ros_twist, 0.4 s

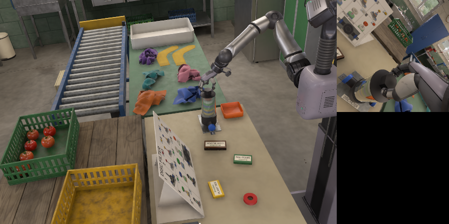R 493 -275 213, -1 0 -100, 100 -5 -1, 33, tips 13 17 104, 20 63 105, 6 62 105, -8 34 54. Base. Camera 750 1170 1093, -2 -83 -56, -99 10 -10

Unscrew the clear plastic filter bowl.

twist: {linear: {x: -0.001, y: 0.000, z: 0.001}, angular: {x: 0.00, y: 0.00, z: 1.73}}
gripper: {position: 0.017}
thumb: {thumb_x: 0.006, thumb_y: 0.009, thumb_z: -0.003}
index: {index_x: -0.001, index_y: -0.003, index_z: -0.001}
middle: {middle_x: -0.001, middle_y: -0.003, middle_z: -0.002}
ring: {ring_x: 0.000, ring_y: 0.000, ring_z: -0.008}
cmd_vel: {linear: {x: 0.000, y: 0.000}, angular: {z: 0.000}}
